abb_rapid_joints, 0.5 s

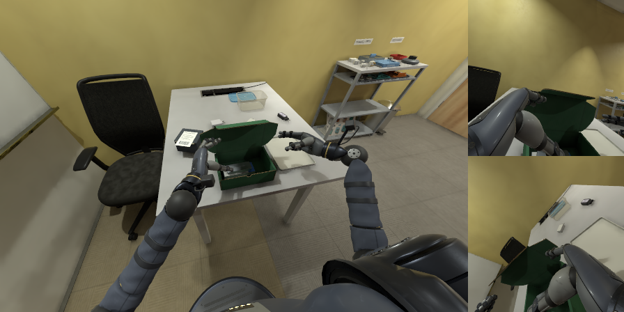R joints 1 30 31 106 87 -66 47, 513 -355 917, 34 93 -11, 91 -36 -22, 96, tips 15 -13 123, 24 105 124, 6 106 125, -10 40 66, -21 40 59. L joints 20 8 -46 119 -12 -44 79, 508 -108 924, 40 -81 -42, -86 -17 -48, 96, tips 15 12 123, 21 -101 126, 4 -106 125, -13 -107 122, -28 -105 102. Torso joints 589. Camera 127 -25 1303, 67 -22 -71, -31 -95 0
T_ROB_R: MoveAbsJ [0.6,29.8,31.1,106.3,87.0,-66.2,47.3], vmax, fine, tool0;
T_ROB_R: g_MoveTo 96.0;
T_ROB_R: Set_thumb [14.9,-12.6,122.9];
T_ROB_R: Set_index [23.6,105.2,124.5];
T_ROB_R: Set_middle [6.1,106.3,125.4];
T_ROB_R: Set_ring [-10.2,39.9,65.9];
T_ROB_R: Set_little [-21.3,39.5,59.0];
T_ROB_L: MoveAbsJ [19.7,8.4,-45.7,118.6,-11.7,-43.6,79.1], vmax, fine, tool0;
T_ROB_L: g_MoveTo 96.0;
T_ROB_L: Set_thumb [15.0,12.3,123.0];
T_ROB_L: Set_index [20.9,-101.2,125.6];
T_ROB_L: Set_middle [4.2,-106.2,125.5];
T_ROB_L: Set_ring [-13.0,-107.1,121.9];
T_ROB_L: Set_little [-28.2,-104.6,102.1];
Set_torso [589.1];

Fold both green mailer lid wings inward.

T_ROB_R: Set_thumb [15.0,-12.2,123.1];
T_ROB_R: Set_index [23.6,105.5,124.6];
T_ROB_R: Set_middle [6.1,106.5,125.4];
T_ROB_R: Set_ring [-10.4,40.5,65.1];
T_ROB_R: Set_little [-21.6,39.5,58.4];
T_ROB_L: MoveAbsJ [21.2,11.9,-41.3,118.4,3.4,-45.6,91.1], vmax, fine, tool0;
T_ROB_L: g_MoveTo 95.8;
T_ROB_L: Set_thumb [15.0,12.0,123.1];
T_ROB_L: Set_index [20.5,-105.1,124.3];
T_ROB_L: Set_middle [4.2,-106.0,125.4];
T_ROB_L: Set_ring [-13.0,-107.2,121.9];
T_ROB_L: Set_little [-27.8,-104.2,102.8];
